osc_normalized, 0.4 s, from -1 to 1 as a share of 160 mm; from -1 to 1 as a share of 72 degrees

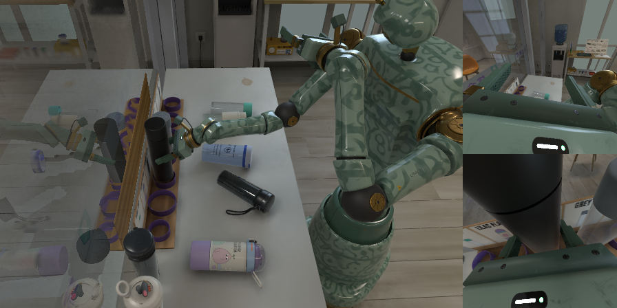R 758 -248 157, 84 -22 -49, -25 -97 0, 70. L 350 -92 632, 3 -100 -7, -96 -1 -28, 110. Base. Camera 803 706 1074, -22 -68 -70, -96 29 2

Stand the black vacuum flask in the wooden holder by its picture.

[0.001, 0.000, -0.152, 0.000, 0.000, 0.000, -0.10, 0.000, 0.000, 0.000, 0.000, 0.000, 0.000, -1.00, 0.000, 0.000, 0.000]
